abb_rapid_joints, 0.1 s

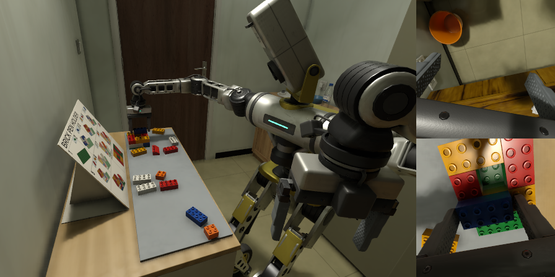R joints 60 92 -63 75 -88 87 -93, 334 -622 869, 1 0 -100, 97 -23 1, 72. L joints 129 59 -103 99 -66 107 -90, 400 300 1075, 0 0 -100, -75 66 0, 110. Torso joints 333. Base. Camera 677 380 1331, -55 -71 -43, -81 59 6
T_ROB_R: MoveAbsJ [59.5,91.8,-62.5,75.1,-88.3,86.8,-93.3], vmax, fine, tool0;
T_ROB_R: g_MoveTo 72.3;
T_ROB_L: MoveAbsJ [129.4,59.0,-103.2,99.3,-66.3,107.3,-90.0], vmax, fine, tool0;
T_ROB_L: g_MoveTo 110.0;
Set_torso [333.3];
Set_base [0.0,0.0,0.0];

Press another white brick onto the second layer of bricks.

T_ROB_R: MoveAbsJ [59.7,91.8,-62.3,75.1,-88.4,87.2,-93.3], vmax, fine, tool0;
